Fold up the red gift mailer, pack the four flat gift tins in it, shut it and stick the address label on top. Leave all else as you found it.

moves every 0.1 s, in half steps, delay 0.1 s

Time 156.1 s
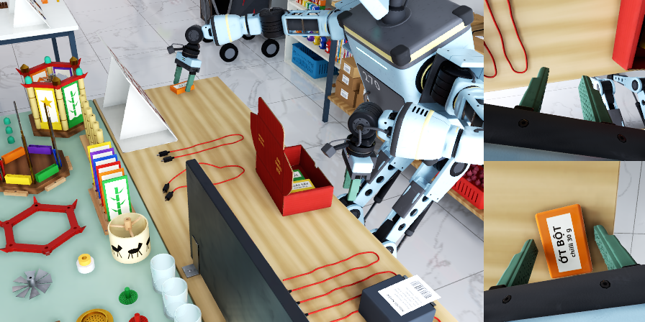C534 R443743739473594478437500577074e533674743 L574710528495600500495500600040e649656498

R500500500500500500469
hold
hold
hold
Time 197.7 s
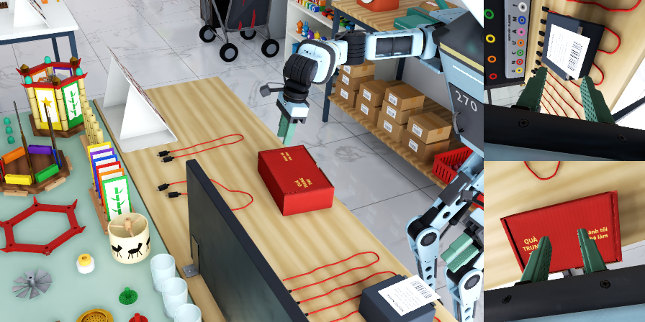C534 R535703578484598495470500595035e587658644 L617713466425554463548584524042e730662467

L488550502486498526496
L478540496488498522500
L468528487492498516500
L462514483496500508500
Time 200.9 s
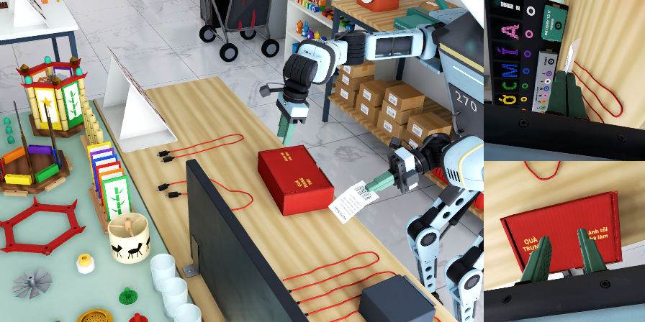C534 R535703578484598495470500595035e587658644 L583706532413534465532594513000e660667485

L456500595500504500500e429510569
L457500593500504500500e435508573
L455500593500504500500e441508577
L455500593500506500500e447510579
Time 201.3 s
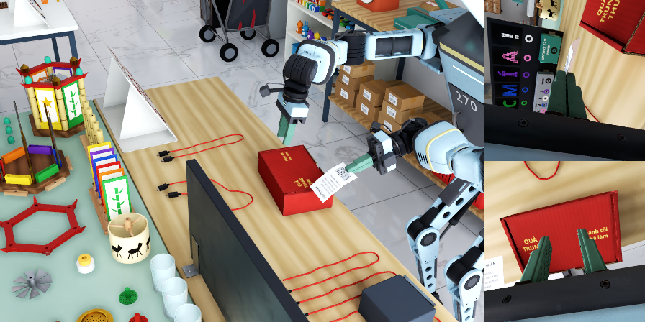C534 R535703578484598495470500595035e587658644 L573705552412534467532594512000e645669501

L456500595e453510581
L456500595500504500500e459508583
L457500593500504500500e465508583
L457500593500506500500e469506586
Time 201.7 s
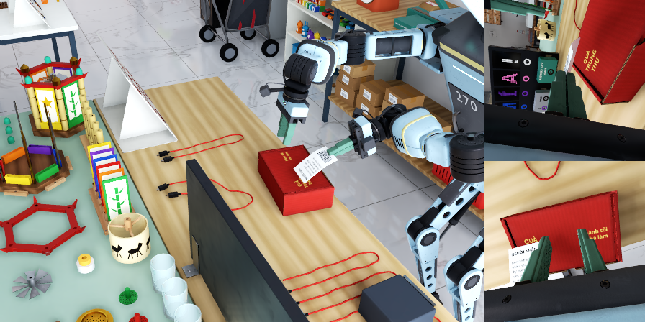C534 R535703578484598495470500595035e587658644 L563705573411534470533594511000e636672520

L461500585e477504582
L475498556
L492500520
hold
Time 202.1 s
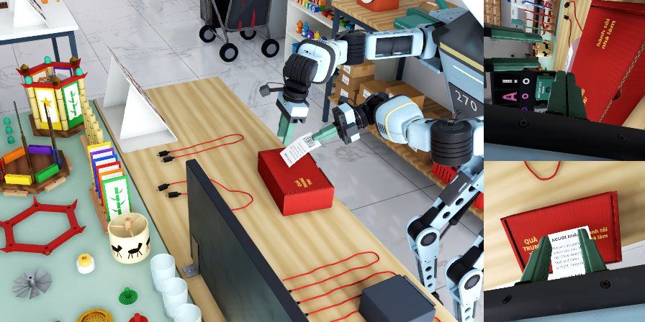C534 R535703578484598494470500595035e587658644 L557705588411534471533594510000e632672532

hold
hold
hold
R500516502 L492516498
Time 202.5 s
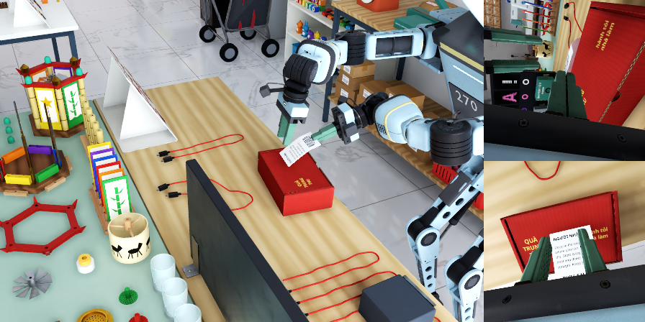C534 R535703578484598495470500595035e587658644 L557705588411534472533594510000e632672532

R500534502 L482532496
R498542502 L480540498
R496540502 L484540500
R498540502 L490542500
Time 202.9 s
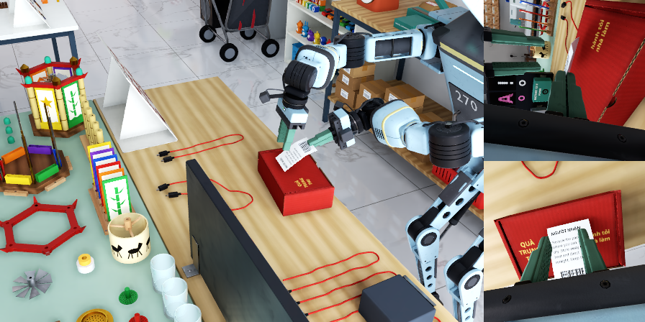C534 R534710578484598494470500595035e587662645 L553712587411534471533594510000e633677534

R500540502 L498542500
R500538502 L504542500e502518506
R500540502 L506540502
R498542500 L504524502
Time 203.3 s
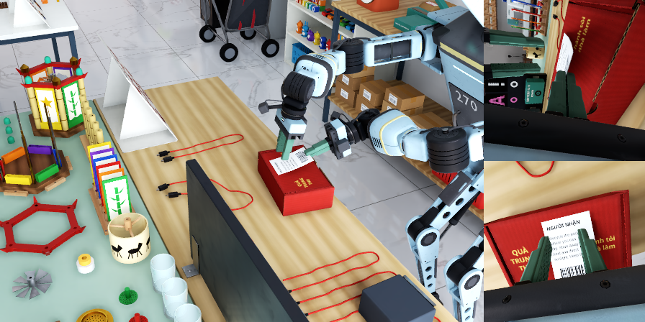C534 R534718579484599495470500595035e587667646 L553721587410534471533594510000e634681536

R500540500
R500534500
R500526500
R500514500
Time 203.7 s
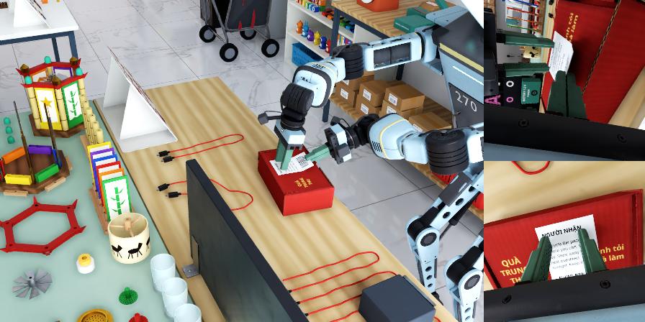C534 R534726579484599494470500595035e587671645 L553723587410534471533594510000e634682536

hold
hold
L500500502500500500510
R500508500500500500500
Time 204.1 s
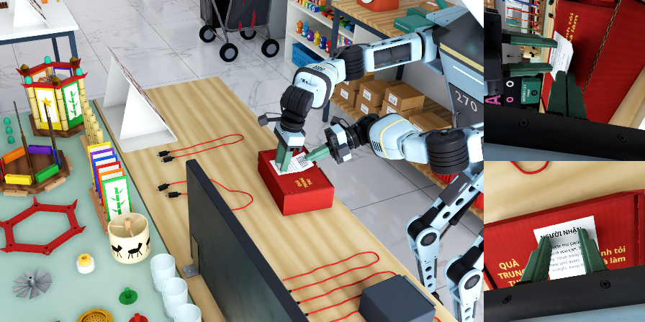C534 R534726579483598495470500595035e587671645 L553723587411534471533594510000e634682536

L500498500
L504498502
L522496508
L542494515
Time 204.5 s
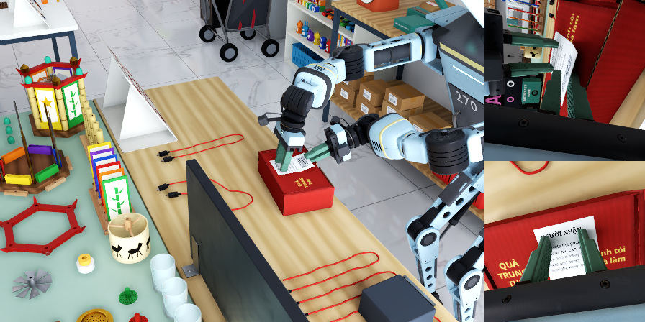C534 R534726579483598495470500595035e587671645 L554723588410534471532594510010e634682536

L550492515
R502506500 L546494509500498500506
R506498502 L532496477502486498500e502498490
R510488502 L519498444504474494507e502496484
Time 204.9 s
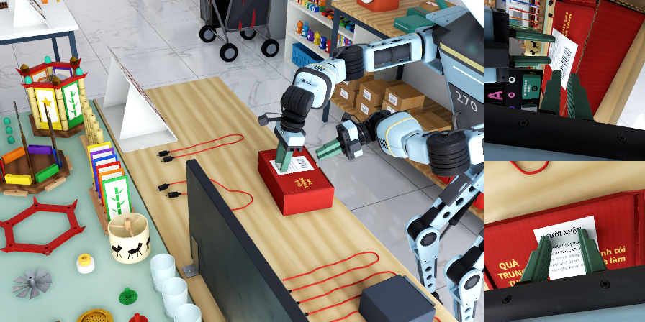C534 R534726579483598495470500595035e587671646 L564721590411534470533594511016e634682534

R516482504 L513496428504468494500
R524486506e494490526 L515496426502468494505
R528494510 L515496428502468494500
R528498508 L515496428504466494505
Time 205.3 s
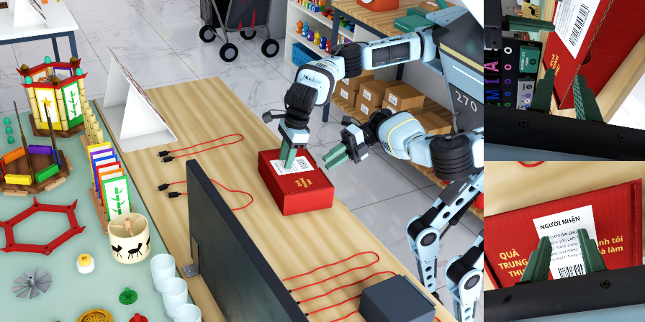C534 R539723580483598495470500595035e586669651 L567720574422539452533592521026e636682529

R524506508 L515500428504466494500
R520506506 L515496426504468494510
R512508504 L511492424506474492500e509492464
R506508500 L507488424508478492509e511486456
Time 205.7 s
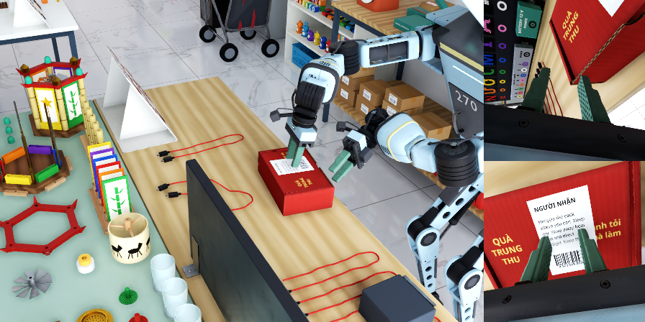C534 R543724582483598494470500595035e586671655 L570719559437545436531589532041e637683523

R502510500 L505484422510480492500
R502512502 L505484422512482492510
R502512502 L505484422512482492500
R504508502 L505486430510484492500
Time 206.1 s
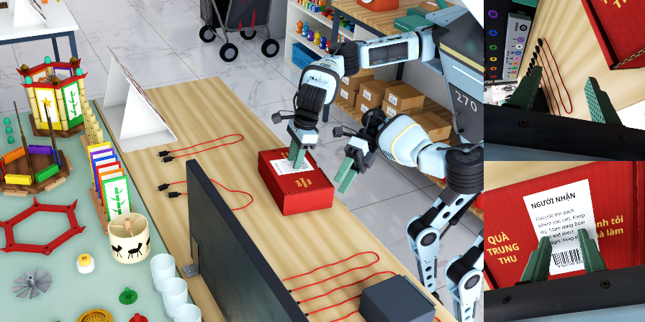C534 R544727582483598494470500595035e586672655 L571716541450554432531584544060e641681512

R516490504 L503492456506490494500
R532478511
R542484515
R544502515
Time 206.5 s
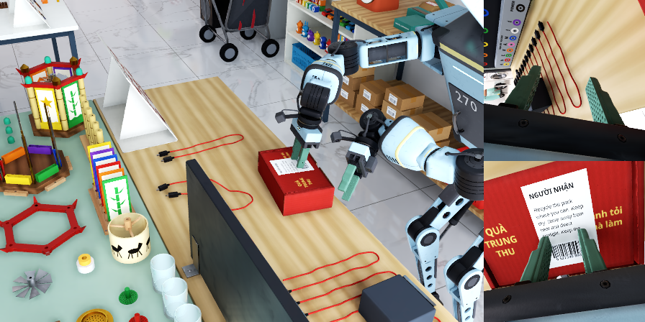C534 R549724583483598494470500595035e585672660 L572715534456558431531582549060e642680509

R530518508
R512524504
R504518500
L500500500
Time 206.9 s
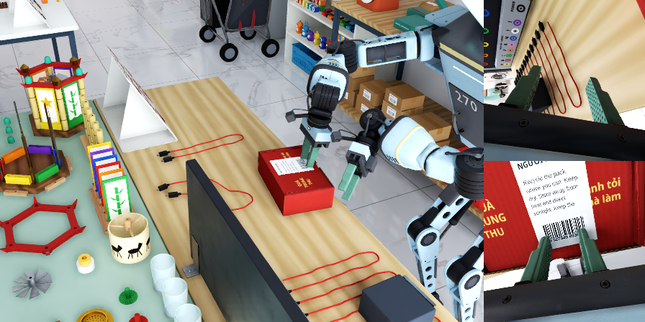C534 R554727585483598494470500595035e585674662 L572715534456558431531582549060e642680509

hold
hold
R504462502e496474502
R504420510502498498505e494454510
R493412538502494498500e493454532
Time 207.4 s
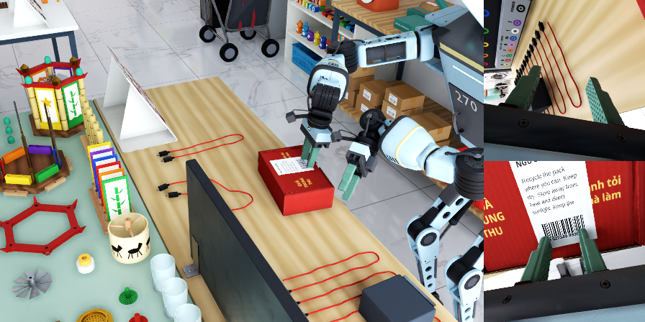C534 R554722585483598495470500595035e585669663 L572715534456558431531582549060e642680509

R485440568502488494507e497470556
R475458590502484492500
R472470598504482492507
R474478598504482492500
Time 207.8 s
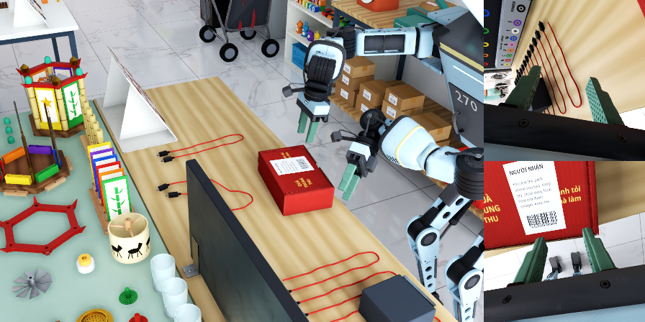C534 R551709601488599495461500592053e585664677 L572715534456558431531582549060e642680509

R474478598504482492506
R472478600504482492500
R475478592504484492500e513486552
R485488556502490496500e509486534
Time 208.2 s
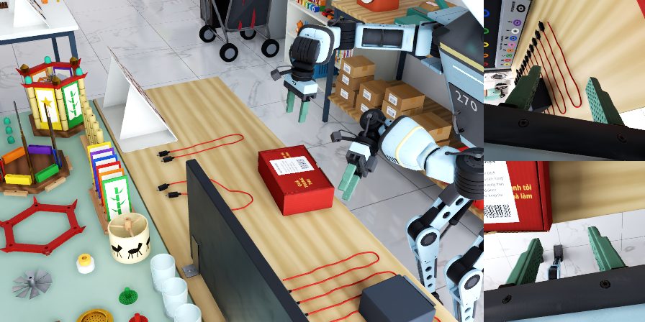C534 R545704622494600497449500586060e588662691 L572715534456558431531582549060e642680509

R496496520
hold
hold
hold
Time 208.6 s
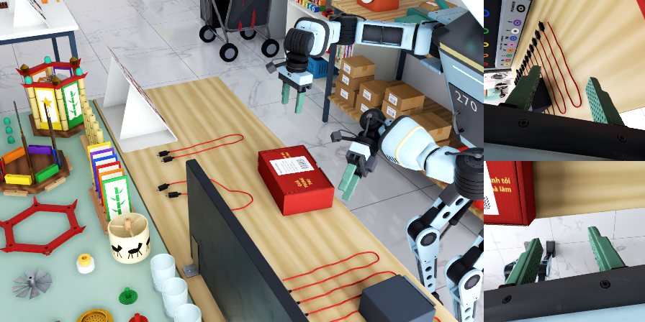C534 R544703627495600497446500584060e588661692 L572715534456558431531582549060e642680509

hold
hold
hold
hold
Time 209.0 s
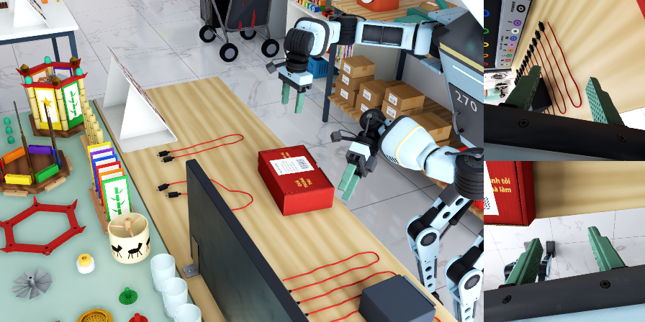C534 R544703627495600497446500584060e588661692 L572715534456558431531582549060e642680509

hold
hold
hold
hold
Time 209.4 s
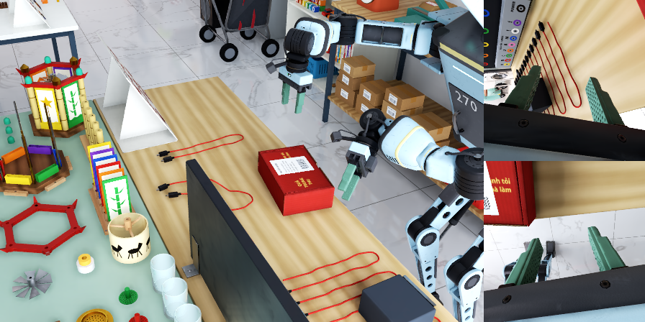C534 R544703627495600497446500584060e588661692 L572715534456558431531582549060e642680509

done
